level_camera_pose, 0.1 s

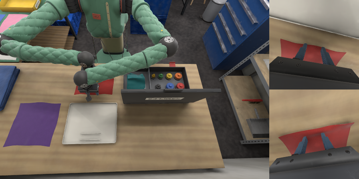R -247 792 444, 0 100 -3, 100 0 3, 48. L -243 791 333, 0 100 4, -100 0 -2, 48. Base. Camera 825, 4 91 42, 100 -4 0
R438698361500600497600500503048 L439698333500600504400500498048 B500500500

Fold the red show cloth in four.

R438699361500600497600500503048 L439698333500600503400500497048
